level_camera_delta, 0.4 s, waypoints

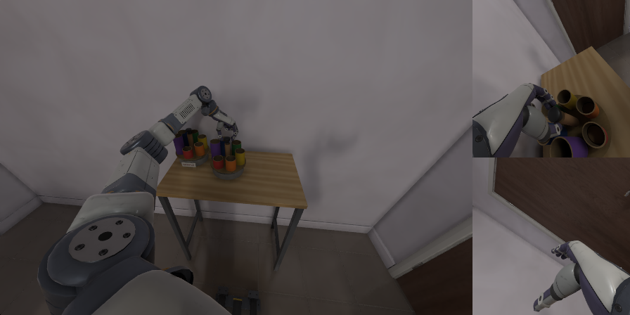R 501 177 123, 22 -10 97, 97 -5 -22, 96, tips 15 -12 123, 21 106 124, 4 106 125, -13 107 122, -28 104 102. L -45 388 676, -1 100 0, -99 -1 -14, 36, tips 15 -21 125, 24 -72 125, 7 -72 126, -10 -40 66, -21 -39 59. Head 41 37. Camera 588, 0 60 80, 100 0 0

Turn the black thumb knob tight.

R499499499500500500500 L499499498501410499499t500500500i500500500m500500500r500500500l500500500
